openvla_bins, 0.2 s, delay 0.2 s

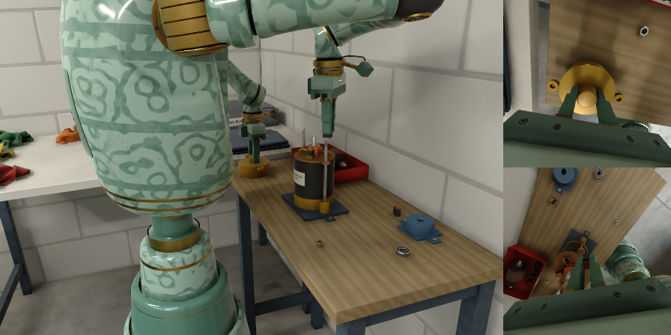R 177 -92 896, 5 94 32, -47 31 -83, 11. L 8 -32 1284, 3 94 33, 30 31 -90, 34. Base. Camera 1243, -4 -94 -34

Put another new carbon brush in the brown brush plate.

131 141 148 128 128 128 0 128 128 128 128 128 128 54 128 128 128
